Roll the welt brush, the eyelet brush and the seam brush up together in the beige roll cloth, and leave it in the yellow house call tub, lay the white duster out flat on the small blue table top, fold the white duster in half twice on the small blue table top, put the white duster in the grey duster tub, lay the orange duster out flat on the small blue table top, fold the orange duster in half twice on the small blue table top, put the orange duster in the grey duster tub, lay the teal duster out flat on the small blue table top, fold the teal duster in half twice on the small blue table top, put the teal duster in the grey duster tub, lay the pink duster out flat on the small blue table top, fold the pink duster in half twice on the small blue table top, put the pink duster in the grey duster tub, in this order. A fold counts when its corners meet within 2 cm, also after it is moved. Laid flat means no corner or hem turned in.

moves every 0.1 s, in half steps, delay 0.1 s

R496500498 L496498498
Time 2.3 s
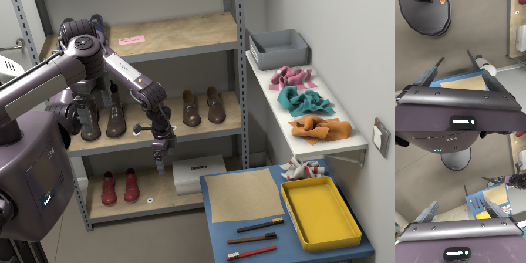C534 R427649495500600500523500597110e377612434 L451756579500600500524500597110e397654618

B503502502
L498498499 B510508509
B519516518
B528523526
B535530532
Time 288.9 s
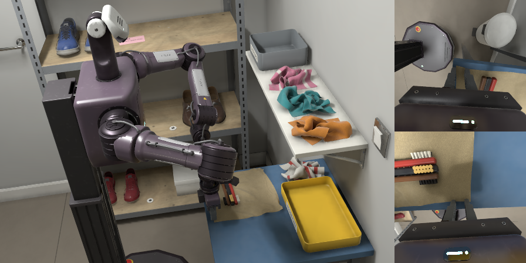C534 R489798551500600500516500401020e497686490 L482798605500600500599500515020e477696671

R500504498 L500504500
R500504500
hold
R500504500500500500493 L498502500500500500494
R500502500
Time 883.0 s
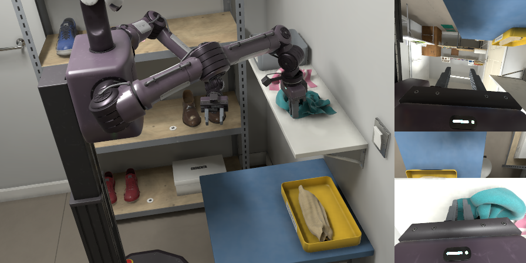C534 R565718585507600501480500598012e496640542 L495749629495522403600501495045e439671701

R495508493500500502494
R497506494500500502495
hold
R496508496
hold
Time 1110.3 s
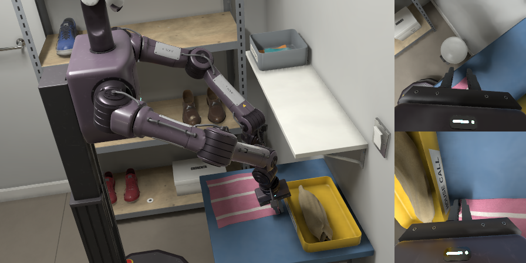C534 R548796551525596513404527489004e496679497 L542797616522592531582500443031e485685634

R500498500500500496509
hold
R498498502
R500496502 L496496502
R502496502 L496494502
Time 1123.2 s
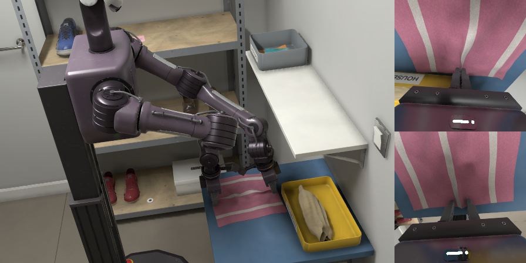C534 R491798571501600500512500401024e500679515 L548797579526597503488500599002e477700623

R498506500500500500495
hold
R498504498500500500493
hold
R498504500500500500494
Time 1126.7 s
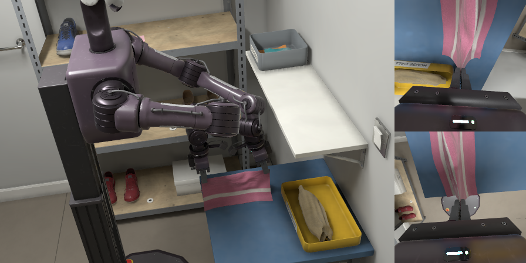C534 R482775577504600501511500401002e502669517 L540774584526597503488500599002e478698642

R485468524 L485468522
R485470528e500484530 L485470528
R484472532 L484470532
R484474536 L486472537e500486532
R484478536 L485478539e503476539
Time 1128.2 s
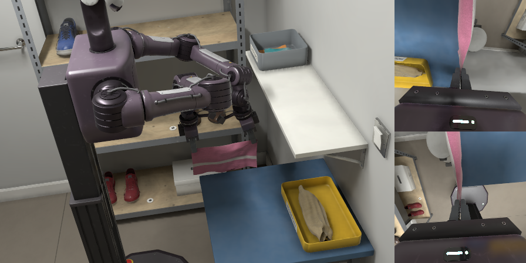C534 R474765610504600500511500401002e497668548 L532764617525597503488500599002e471685674

R494504538 L494502538
R494504530 L494502532
R496502520 L495502522
R497500512 L497500512
R498500504 L498500504
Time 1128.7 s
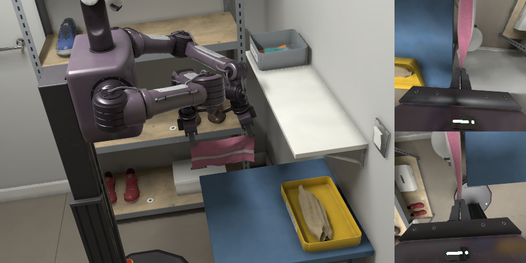C534 R473766619504600500511500401002e493669555 L531765626526597503488500599002e466685679

hold
R498498498
hold
hold
hold
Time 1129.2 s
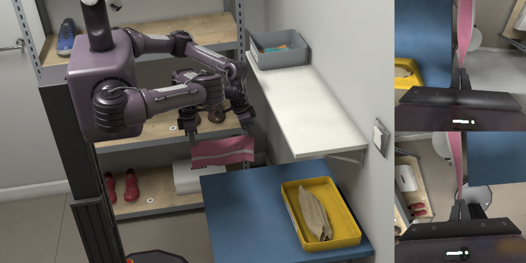C534 R473766619504600500511500401002e493669555 L531765626525597503488500599002e466685679

hold
R498498496 L498498496
hold
hold
hold
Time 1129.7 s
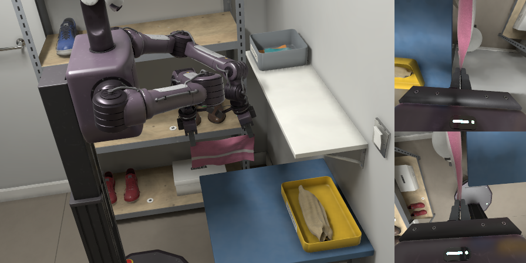C534 R473766619504600500511500401002e493669555 L531765626525597503488500599002e466685679

hold
hold
hold
hold
hold
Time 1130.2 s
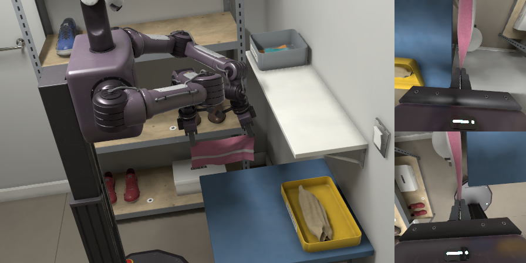C534 R473766619504600500511500401002e493669555 L531765626526597503488500599002e466685679

hold
hold
hold
hold
hold
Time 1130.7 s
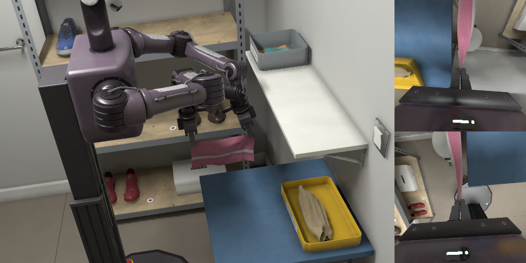C534 R473766619504600500511500401002e493669555 L531765626525597503488500599002e466685679

hold
R498506496 L498506498
R498514496 L498514498
R498524498 L496524496
R498534498 L498532496
R498540496 L498540496
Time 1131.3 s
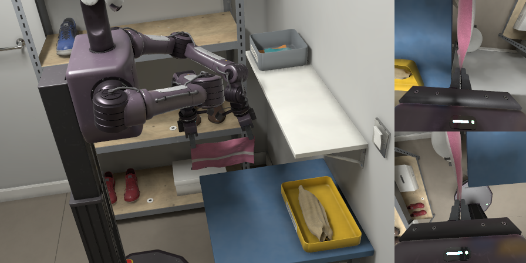C534 R473770619503600500511500401002e492672555 L531770626525597503488500599002e466687678

R498544498 L498544496
R498544496e490542499 L498544496e501512490
R496542496e491544495 L496542496
R499536494e493536491 L499536494500498500500
R499530494e493536489 L499530492
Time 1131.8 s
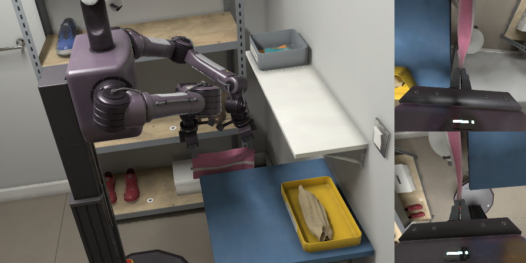C534 R473783619504600500512500401002e490681555 L531782625525597503488500599002e466691675

R497526490502500500500e498528482 L497526490
R498524486506500501500 L497524488504500498500
R500522482508500501500 L500520484504500498500
R500518480508500501500 L498516480504498500500
R501512476508498501500 L499512476504498500500
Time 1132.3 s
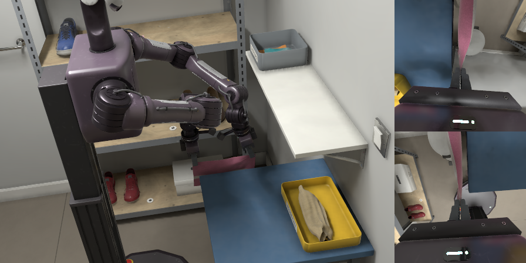C534 R473790615503600504511504401002e491687548 L531789623525597506487498599002e468695670

R499508472508498501500 L499508472506498501500
R502506468508500501500 L500506468506498501500
R502506464510500501500 L502506464
R502506462510500501500 L502504462504500500500
R501504460510500501500 L501502460506500501500
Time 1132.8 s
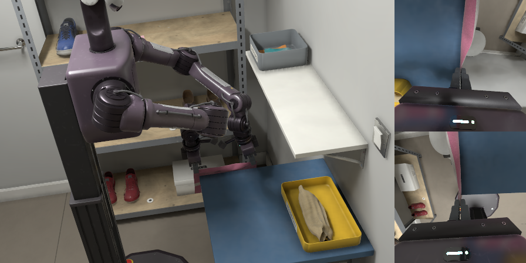C534 R474792607502599513512512401002e495687536 L532792614525596510486494599002e472698661

R501504460510500501500 L501502460506498501500
R503504460510500501500 L503502460504498500500
R503504460508500501500 L503502460504498500500e518500452
R503502458508500501500 L503502460504498498500
R503502458508500501500 L503502458504500498500
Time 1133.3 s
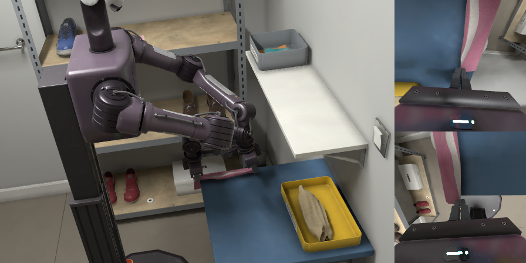C534 R475794596501598521512521403002e498686520 L533793603524596514485489598002e476699649

R503502460508500501500 L501502458504500500500
R501504460506498501500e501488460 L501502460
R500502462 L500502464502500500500
R502502464502500500500 L502502466
R502504464 L502502464
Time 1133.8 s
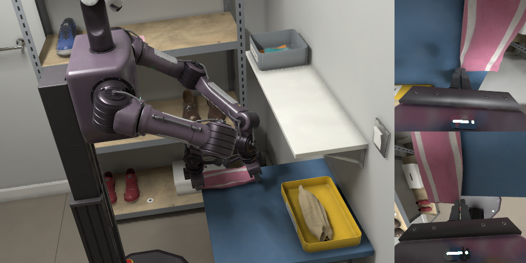C534 R476795585500597526513526404002e498683508 L534794592523596517485486598002e477700637

R502504464e493500459 L502502464
R502502462e486508452 L500502462
R500502464e485506454 L500502464
R500504466e485506460 L500500466
R502504470e484508462 L499500472
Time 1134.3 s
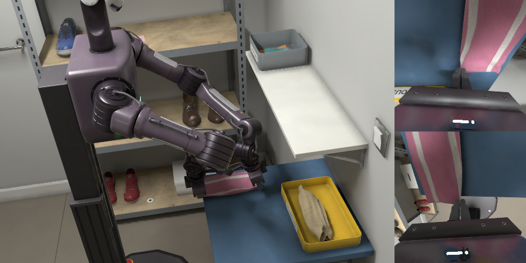C534 R477796575500596526512526404002e494684496 L536796582524596517485486598002e477700626

R501502476e486506468 L501500476
R500500484 L500500484
R501500490 L499500490
hold
hold
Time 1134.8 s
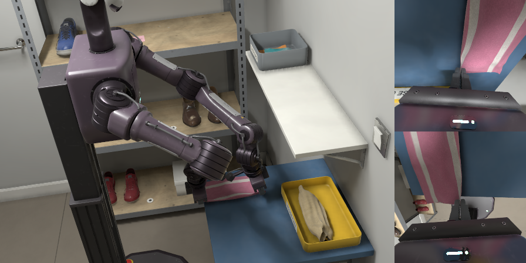C534 R478796569500597526512526404002e492685491 L536796576524596517485486598002e477699620

hold
hold
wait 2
R498498504 L496498504
hold
hold
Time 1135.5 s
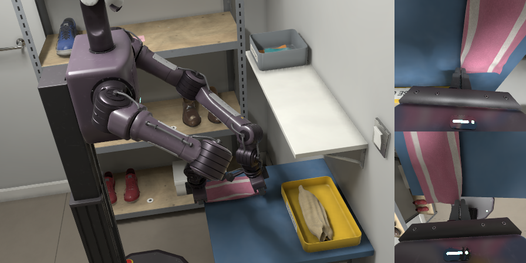C534 R478796570500597526512526404002e492685491 L536796577524596517485486598002e477700621

L498498504
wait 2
R498500500
R498502498 L498498498
R498502496 L498498496
R499500494500500500510 L497500494500500500510
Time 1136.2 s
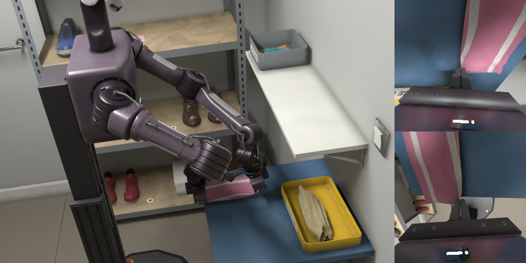C534 R478797569500597526512526404002e492685491 L536796576524596517485486598002e477699620

R499500494500500498505 L497500494500500500505
R500500496500500498508 L496498496500500500508
R498500496 L498498498
R498500496500500500510 L498498498500500500503
R498498496 L496498498
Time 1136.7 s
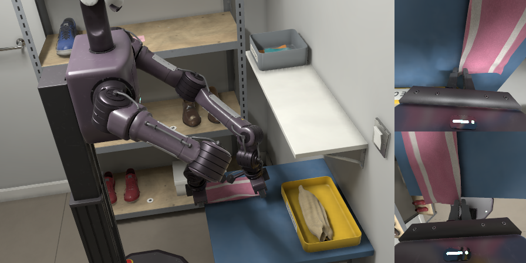C534 R478797567501596526512526404005e492685489 L536797574523596517485486598015e476699617

R498498496500500500515 L496496496498500500504
R498500496 L498496496
R498500496500500500503 L498498498500500498503
R499498494 L498498496
R499496492500500500503e493502487 L497496492500500500503
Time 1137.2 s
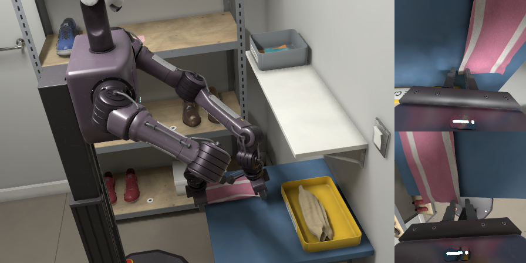C534 R478797566501596526512526404023e491684488 L537797573524596517485487598022e476699616

R499494492e491502487 L499492492
R499492492e495498491 L499492494
R498490496e499494494 L498488496
R498486498e500492496 L496486498
R500480500e500490496 L498480500
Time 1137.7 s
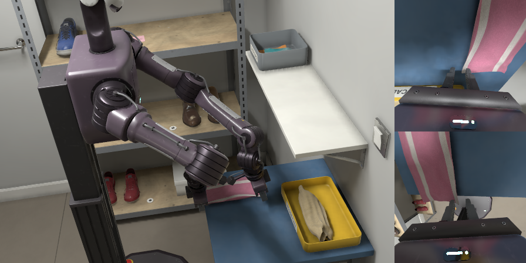C534 R478795564500596526512526404026e490683485 L537794570524596517485487598025e476698614

R498476500e501488494 L498474502
R498476500e500488496 L498472502
R498478500498500500503e499492494 L496476502500500500503
R498482500500504498500e497494492 L495480505500506500500
R496488496502510498504 L496482514500512500505
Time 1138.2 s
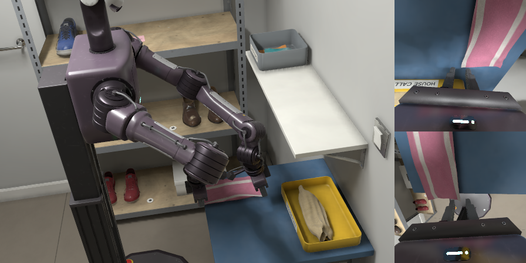C534 R479789563501596526511526404026e489680482 L537788571524596516486487598025e478697618

R496490496504518496500 L495484524500520498500
R497492494505524495505 L492484531502528498500e512490556
R495492493507526493500 L492486535502534498500
R497492494509528493500 L490486533502536498503
R497492494509528493500 L490488533502536498500
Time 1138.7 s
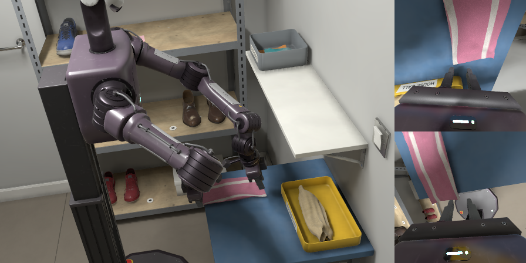C534 R478787561512594530491532406031e484681475 L535784578529595511513485598033e481695634

R496494496507528493503 L490490533502536498500
R496496498509528493500 L490492535502536498500
R496494498509528493500e465520474 L490492535502534498503
R496494496509528493500 L488494533502534498500
R496496498511528491503e468520480 L487496529502534496500
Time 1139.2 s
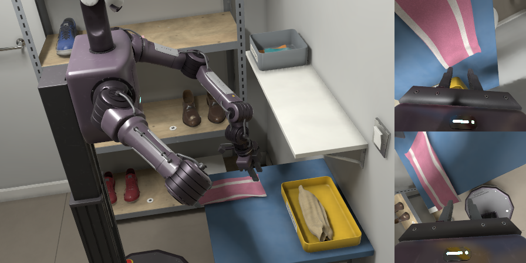C534 R478785559527591532469540414034e476685468 L533782587533594502545482588036e480691650

R496498500511526491500 L484496530503534494500
R496498502511524491500e477522491 L479498528503532492503
R495498505513522491500e473528493 L471498527505530489500
R495500507513520491503e472534497 L459498525508528485500e486480547
R495500507515520492500e473536503 L451498522506528481500e484480546
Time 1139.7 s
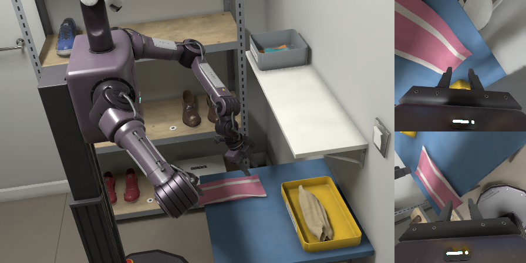C534 R477785560541584535454552428040e468693466 L526782594541591496567473569039e476687664

R497498510515520492500e473538505 L447498520507528479503e481480544
R497498512515520490500e477538511 L442500517509526477500e486484537
R497500512515518490503 L438498515509524475500e491478525
R495502511517518490500 L436498511509524475500
R495502509517518492500e482536518 L437498505507524475503e511478495
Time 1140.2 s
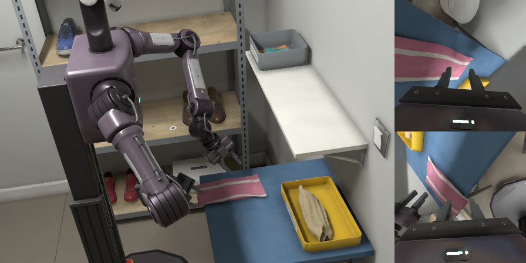C534 R476786563554575538447566446043e463703469 L510782599559580490573452548042e473680672

R497502508515514492500e478532514 L444498499507520477500e518486480
R497500508511510491500 L456498499506516481500e517500474
R497500506511510493500 L462500496506512485500e499524488
R497500506511510495503 L464500494504512486500e471560509
R495500507511510493500 L459502493506512485500e452586512
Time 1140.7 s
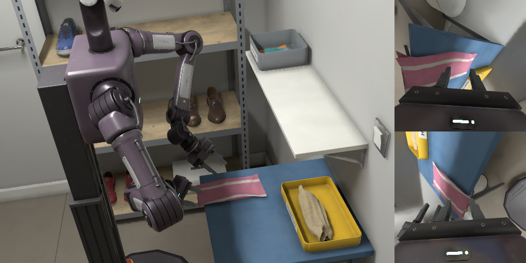C534 R476786564563567540446574460043e458710473 L497782598569571485571438534045e473685670

R495500511513510493500 L454502497508512483500e448592500
R495500511515510494504e477522511 L450504496508514481503e451584486
R495502509517512492500e465524508 L445506491509516477500e450584476
R495504509519512490500e460526511 L439510487509516475504e425590483
R495504511519512490500e460526513 L437512487509514473500e380588510
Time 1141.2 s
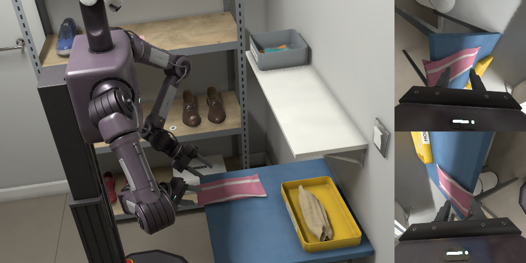C534 R475787567571555543449583478047e451717477 L483784596578559480562424519049e458709667

R495506511519510490500e458526515 L440514493511514471500e360574522
R493510509518510486503e456526517 L448518498511512471500e374556509
R492514503516508482500e453526523 L460524495510510469500e392544491
R490524501513504477500e446528530 L470532494508506467503e403538472
R488538499509502473500e435532543 L476542495506502466500e407538453
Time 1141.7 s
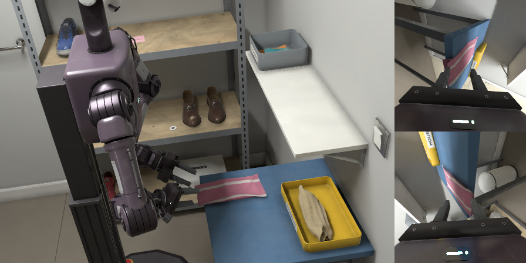C534 R473791569582537544461592496050e438724482 L470790594590537477539408505052e425724667

R486546498506500468503e427534558 L482546496504500466500e413536437
R484546498502500470500e430532568 L486546498504500470500e424530429
R486538498499500476500e446524562 L488536501502500480500e443520437
R492520499e472510535 L492518501
R498506498 L498506502500500498503
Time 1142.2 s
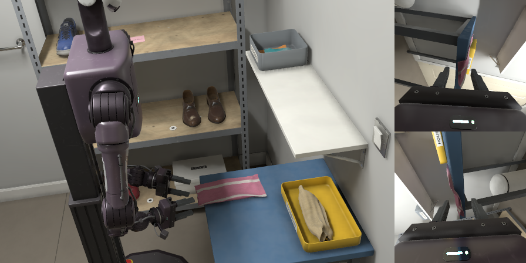C534 R470801569588516545483599498053e422731497 L466800594596517477518402502052e408731652

hold
hold
hold
L500498500500500500503
hold
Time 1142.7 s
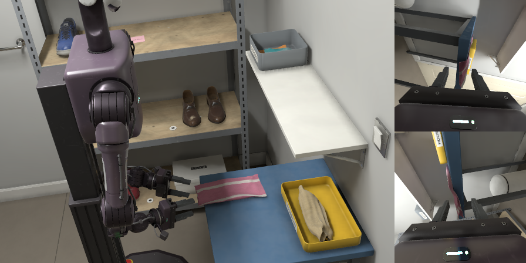C534 R470801569588516545483598498053e422731497 L467800594596516477517402502055e408731651

hold
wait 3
R500500498 L500500498
hold
L500500498
hold
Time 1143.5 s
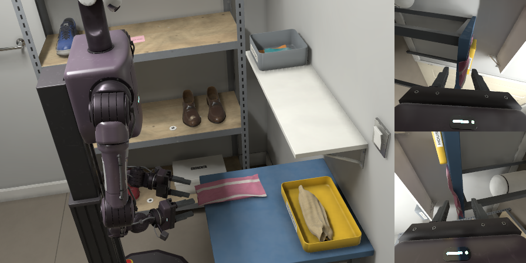C534 R470801568588516545483598498053e422731497 L467801593596516477517402502055e408731651

hold
R504498500 L504500500500500500497
R512498501 L510500499e498500504
R520500500e501498494 L518500498e498498504
R522500499e497498494 L522500499e502498504
R522498501e501498494 L524498499e505498505
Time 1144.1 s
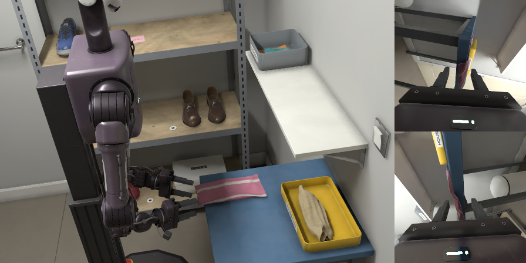C534 R474801568588516545483598498053e423730496 L471801593596516477517402502052e408731652

R524498503500500500497e504500496 L524498499e503498506
R520498502e502500496 L520498500e501498506
R514498500e500498496 L514500502502500500497e499498506
R512496501e500498496 L512498503e497498506
R510496501 L510496501500500500497e495498505
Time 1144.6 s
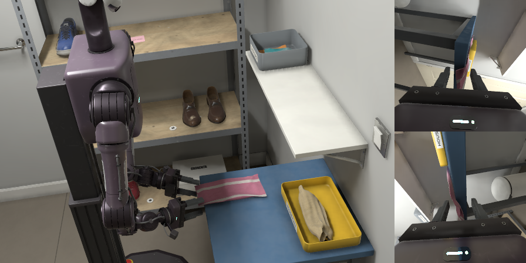C534 R480801569588516545483598498050e423730495 L477800593596517477517402502049e408731653

R506496501500500500496 L506496501e495498505
R504496500500500500490 L502496500500500500494e493498505
R500494500 L500494500e491496505
R498492500500500498494 L498494500500500500495e489496505
R498492500 L498494500e489496505
